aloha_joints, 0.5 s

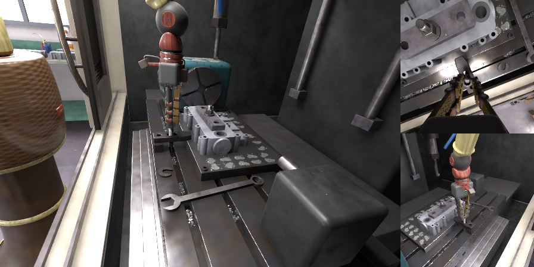R joints 22 30 31 86 0 33 -1, 582 -220 103, 0 0 -100, -36 -93 0, 23. Torso joints 357. Camera 494 -785 359, 29 84 -47, 96 -28 8
[0.382, 0.520, 0.537, 1.501, 0.000, 0.580, -0.014, 0.17, 0.357]

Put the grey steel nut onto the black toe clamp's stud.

[0.380, 0.513, 0.547, 1.500, -0.006, 0.569, 1.157, 0.00, 0.357]
